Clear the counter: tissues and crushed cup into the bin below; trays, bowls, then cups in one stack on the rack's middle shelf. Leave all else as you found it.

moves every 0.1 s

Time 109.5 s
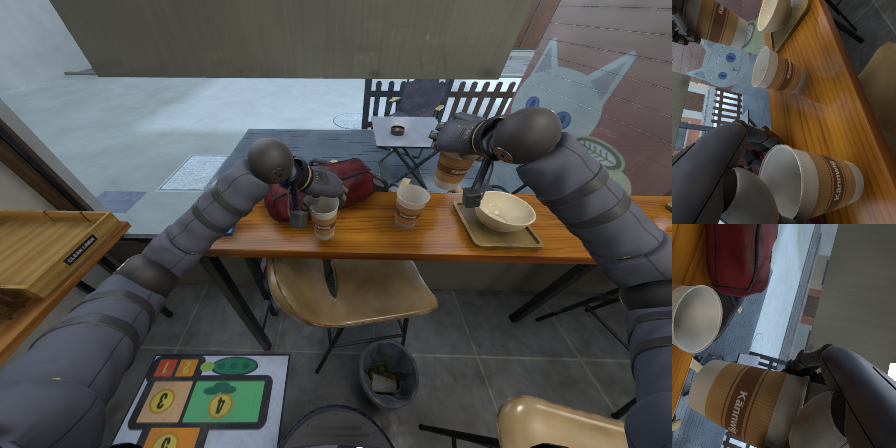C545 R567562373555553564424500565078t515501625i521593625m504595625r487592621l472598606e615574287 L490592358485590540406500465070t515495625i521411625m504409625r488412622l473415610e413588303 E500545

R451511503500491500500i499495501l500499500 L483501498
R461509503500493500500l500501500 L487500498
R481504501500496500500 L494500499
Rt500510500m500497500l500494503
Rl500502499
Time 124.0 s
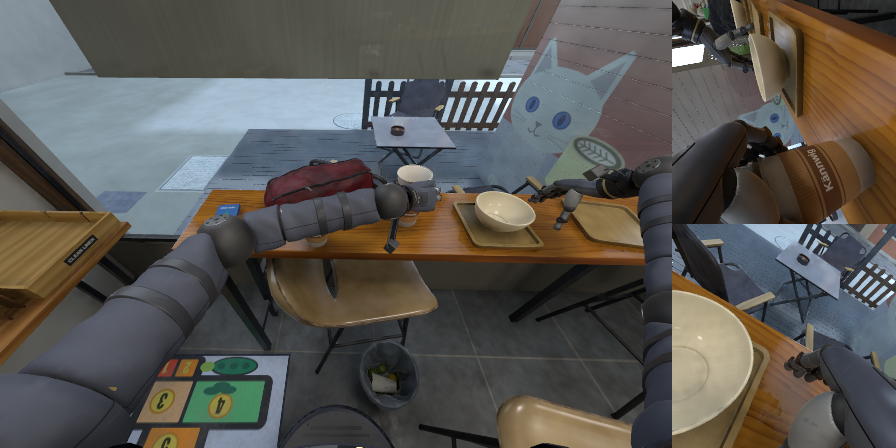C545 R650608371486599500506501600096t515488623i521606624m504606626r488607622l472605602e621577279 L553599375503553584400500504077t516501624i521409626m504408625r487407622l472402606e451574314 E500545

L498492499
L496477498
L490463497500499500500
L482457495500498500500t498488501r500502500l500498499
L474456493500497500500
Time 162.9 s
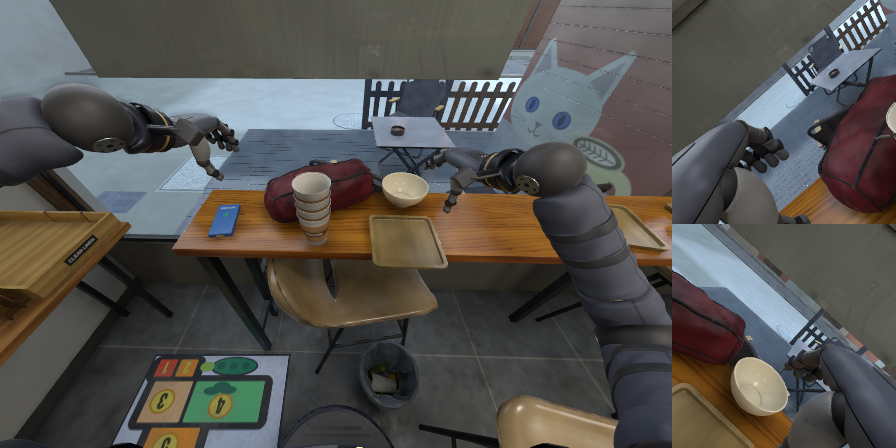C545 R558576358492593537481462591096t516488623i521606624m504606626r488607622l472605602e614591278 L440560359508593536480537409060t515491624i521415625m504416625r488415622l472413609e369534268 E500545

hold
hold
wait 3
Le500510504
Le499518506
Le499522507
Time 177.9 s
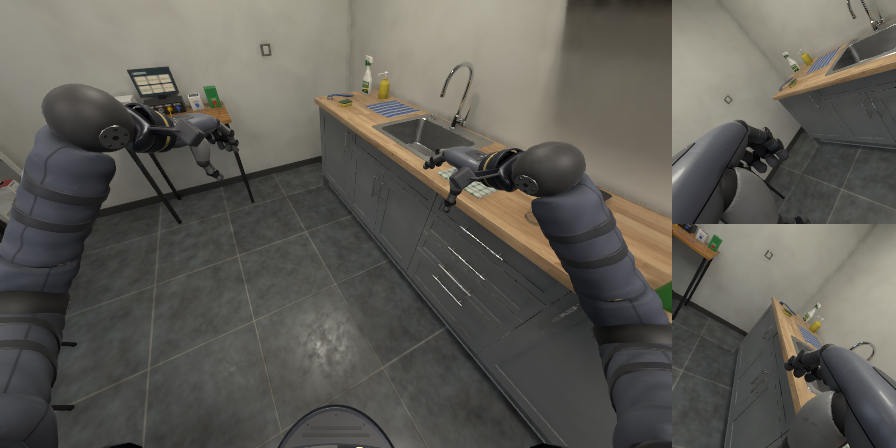C545 R557575358492592537481462590096t516488623i521606624m504606626r488607622l472605602e613591279 L440560359508593536480537409060t515491624i521415625m504416625r488415622l472413609e383580287 E500545

B558504566
L498501501 B562504571
B566505576
B569505578
B571506581
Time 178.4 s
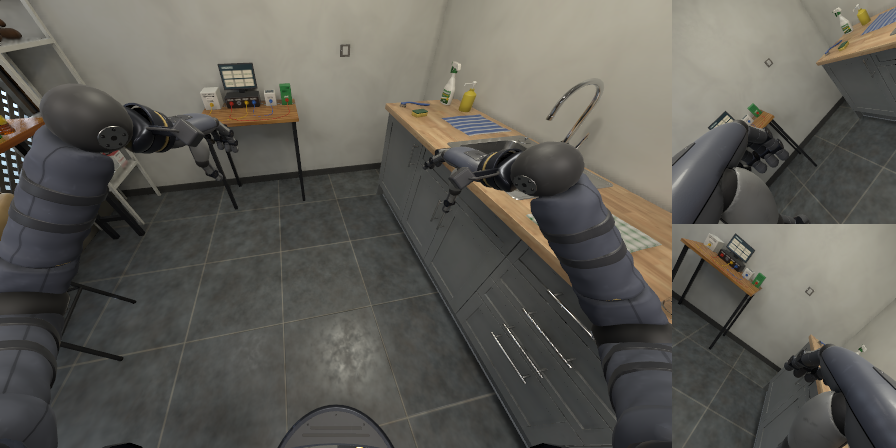C545 R557576358492592537480462590096t516488623i521606624m504606626r488607622l472605602e613592278 L440560359508593536480537409060t515491624i521415625m504416625r488415622l472413609e383580286 E500545

R498500501 B572506582
B572506582
B571506580
B570506580
B568506577
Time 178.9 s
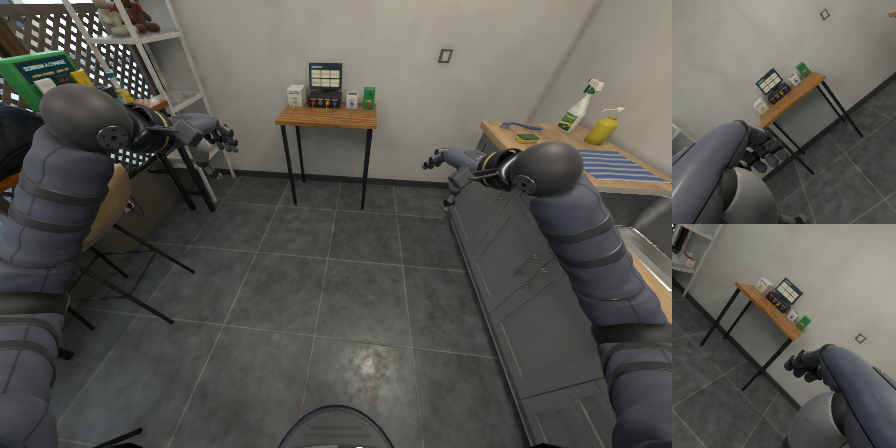C545 R557576358492593537480462591096t516488623i521606624m504606626r488607622l472605602e613591278 L440560359508593536480537409060t515491624i521415625m504416625r488415622l472413609e383580285 E500545

B565505574
B561505569
B557504565
B553504559
B547503552
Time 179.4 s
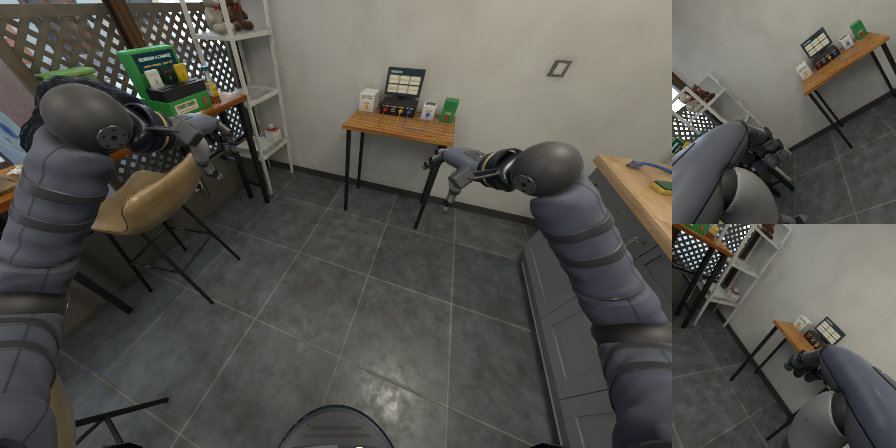C545 R557576358492593537480462591096t516488623i521606624m504606626r488607622l472605602e614591278 L440560359508593536480537409060t515491624i521415625m504416625r488415622l472413609e383580285 E500545

R500499498 B541503544
L501499498 B535502536
R501498497 B528502528
R502499497 B520501519
L501498498 B513501510
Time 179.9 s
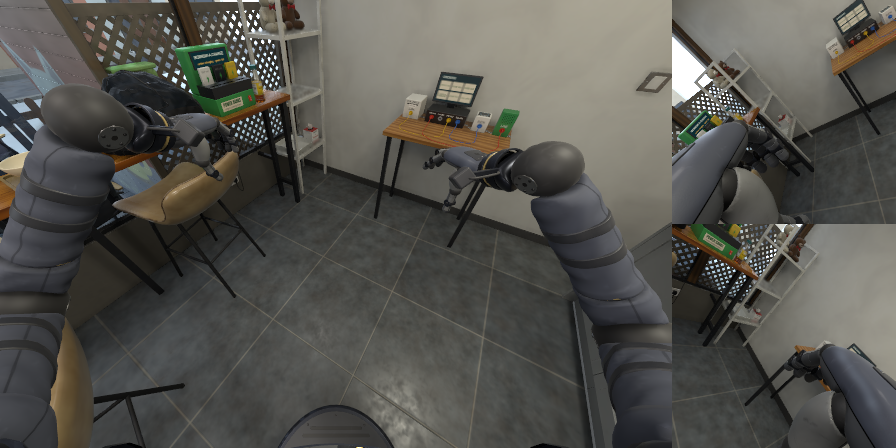C545 R558576358493593537480462591096t516488623i521606624m504606626r488607622l472605602e614591277 L440560359508593536480537409060t515491624i521415625m504416625r488415622l472413609e384580285 E500545

L502498498 B506501504
hold
R501499498
hold
hold
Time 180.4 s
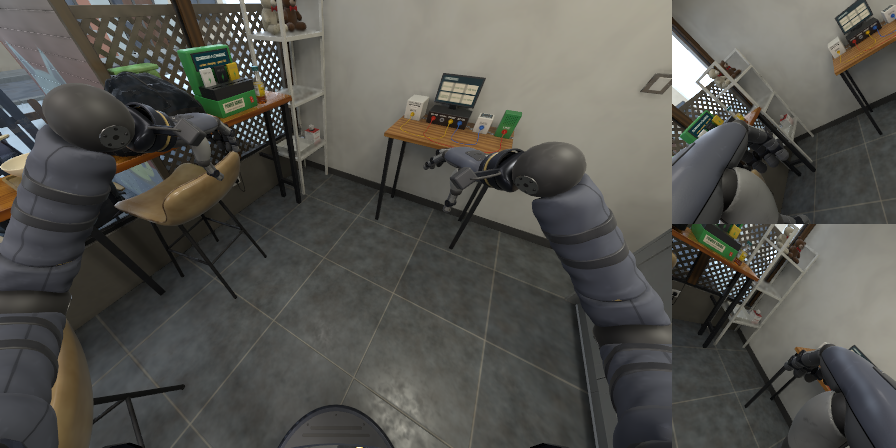C545 R558576358492592537480462590096t516488623i521606624m504606626r488607622l472605602e614591278 L440560359508593536480537409060t515491624i521415625m504416625r488415622l472413609e384580286 E500545

hold
hold
hold
hold
B500500500
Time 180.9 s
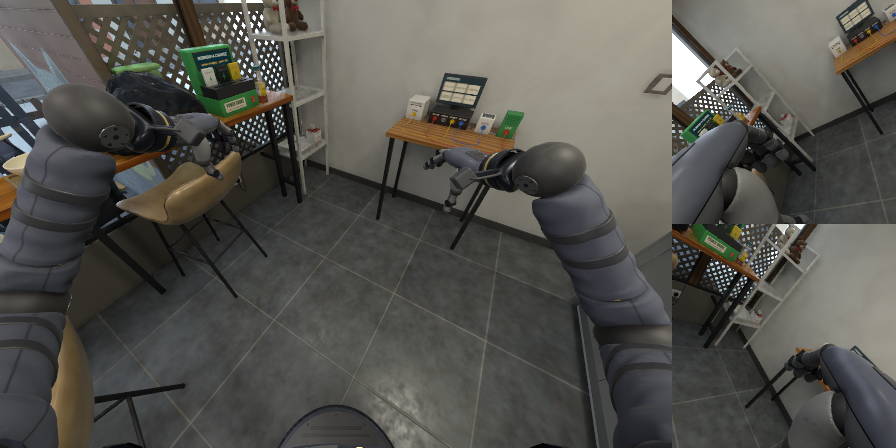C545 R558576358492593537480462590096t516488623i521606624m504606626r488607622l472605602e614591278 L440560359508593536480537409060t515491624i521415625m504416625r488415622l472413609e384580286 E500545

hold
hold
hold
B504500504
B510500510
B516500515
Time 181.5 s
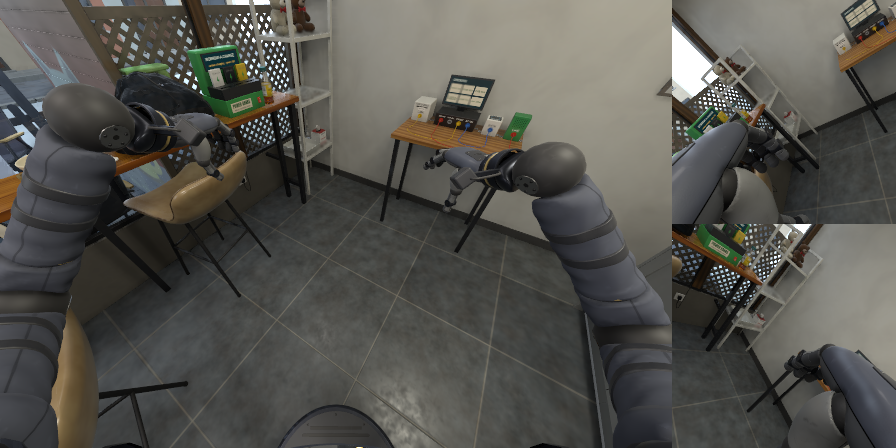C545 R558575358492592537480462590096t516488623i521606624m504606626r488607622l472605602e614592277 L440559359508593536480537409060t515491624i521415625m504416625r488415622l472413609e384580287 E500545

B521500518
B526500523
B531500528
R499500500 L499500500 B537501534
B542501541
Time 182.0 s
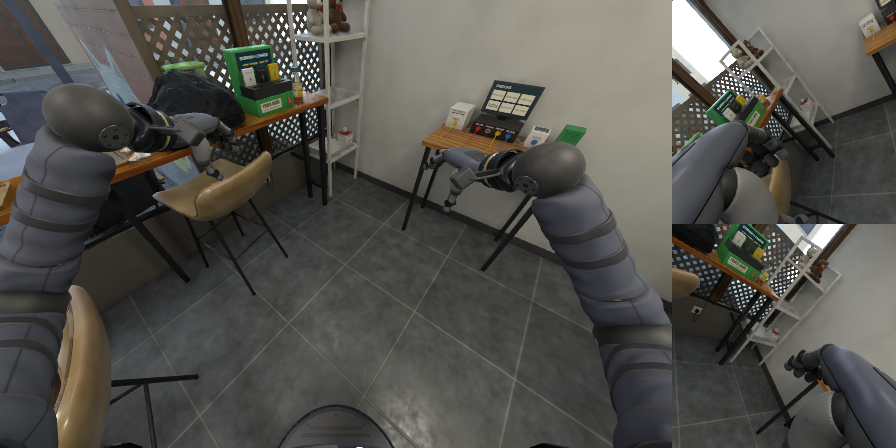C545 R557575358492592537481462590096t516488623i521606624m504606626r488607622l472605602e615592274 L440559359508593536480537409060t515491624i521415625m504416625r488415622l472413609e384580287 E500545

B546501546
R498501503 B550502551
B554502558
B558502562
L498500500 B561503565
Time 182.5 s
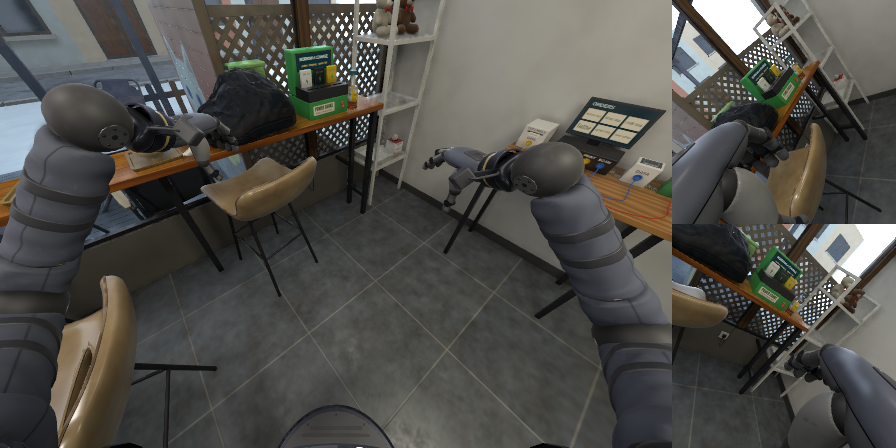C545 R557576358492592537480462590096t516488623i521606624m504606626r488607622l472605602e615592272 L440560359508593536480537409060t515491624i521415625m504416625r488415622l472413609e385580286 E500545

B565504571
R498500501 B567504574
B569504575
B571505578
B573505581
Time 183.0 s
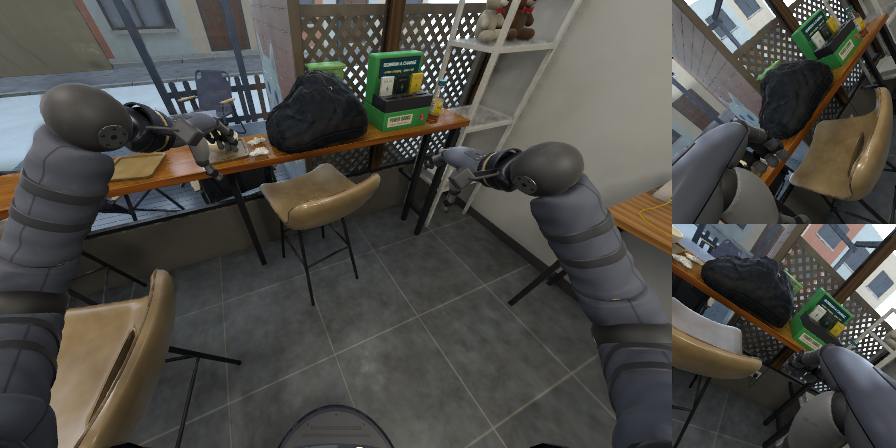C545 R557576358492593537480462590096t516488623i521606624m504606626r488607622l472605602e615591271 L440560359508593536480537409060t515491624i521415625m504416625r488415622l472413609e385580286 E500545

B574505581
L498501500 B575506581
B575506583
B574506581
B573506579
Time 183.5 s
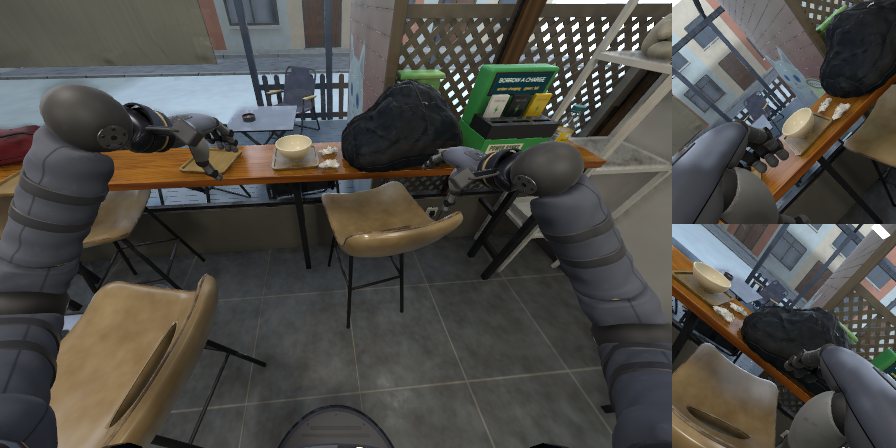C545 R557576358492593537480462591096t516488623i521606624m504606626r488607622l472605602e615591270 L440560359508593536480537409060t515491624i521415625m504416625r488415622l472413609e385580285 E500545

B573506578
B571506576
B569505574
B567505571
B564505568
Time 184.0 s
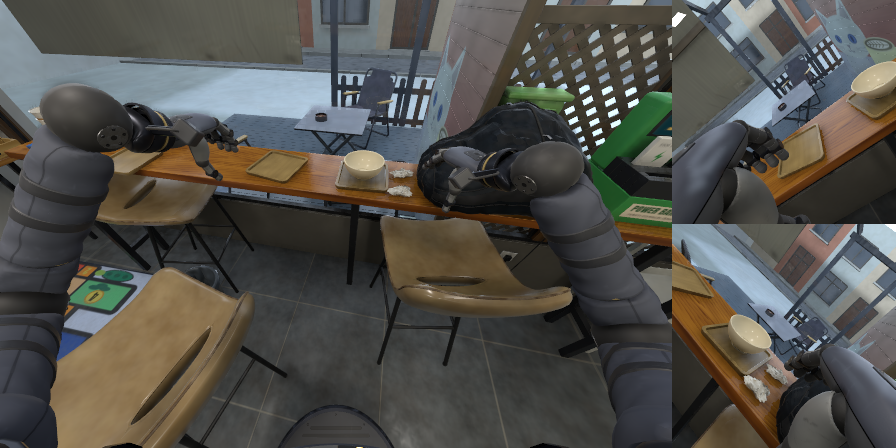C545 R557576358492593537480462591096t516488623i521606624m504606626r488607622l472605602e615591271 L440560359508593536480537409060t515491624i521415625m504416625r488415622l472413609e385580285 E500545

B561505565
B557504559
B554503554
B549503550
R501499498 B545503546
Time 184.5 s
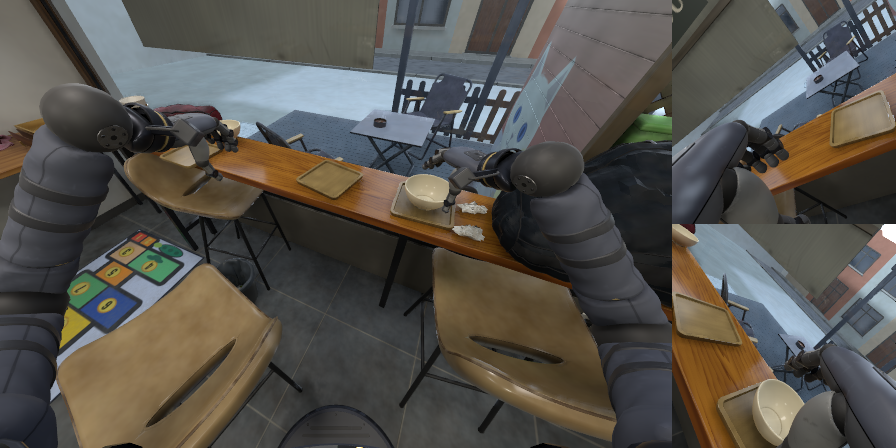C545 R557576358492593537480462591096t516488623i521606624m504606626r488607622l472605602e615591273 L440560359508593536480537409060t515491624i521415625m504416625r488415622l472413609e384580285 E500545

L500499498 B540502540
L500499498 B536502533
B530501528
L501499499 B525501522
R501499498 B519501516
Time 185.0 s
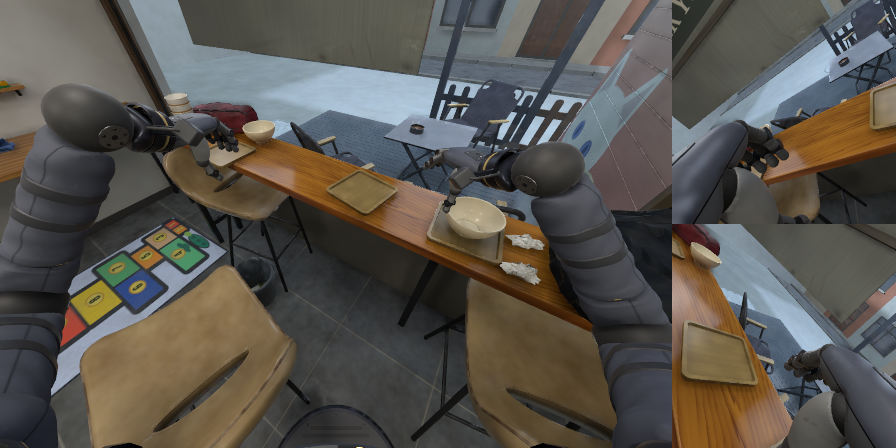C545 R558576358492593537480462591096t516488623i521606624m504606626r488607622l472605602e615591275 L440560359508593536480537409060t515491624i521415625m504416625r488415622l472413609e384580285 E500545

R502499497 L502499498 B514501512
B508500506
hold
hold
hold
